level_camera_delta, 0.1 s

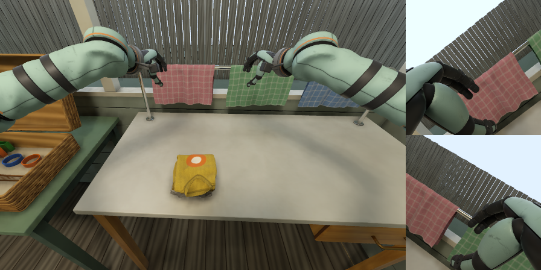R 140 179 515, -37 81 45, -5 -50 86, 44, tips 13 11 104, 18 68 105, 3 68 105. L -128 178 517, 24 85 47, -6 50 -86, 44, tips 13 -11 104, 18 -68 105, 3 -68 106. Base. Head 0 32. Camera 1381, 0 63 78, 100 0 0

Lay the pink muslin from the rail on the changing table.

R500501500500500500501t500500500i500500500m500500500 L500501500500500500499t500500500i500501500m500501500 B521516497 E500501
